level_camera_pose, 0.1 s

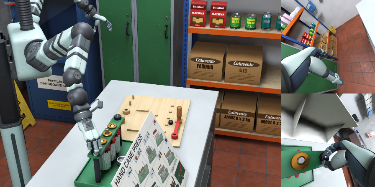R -187 852 1181, 1 100 1, 46 0 -89, 22, tips 11 22 104, 20 57 105, 5 56 105, -8 34 51. L -245 767 2239, 0 100 0, -93 0 -36, 81, tips 13 10 103, 18 -89 104, 3 -89 105, -11 -90 102. Base. Camera 1013, -1 47 88, 100 3 0
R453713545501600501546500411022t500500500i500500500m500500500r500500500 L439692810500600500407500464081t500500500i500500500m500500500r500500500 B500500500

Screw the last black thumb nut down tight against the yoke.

R453713545500600500497500400007t505514496i499492499m500495498r500500499
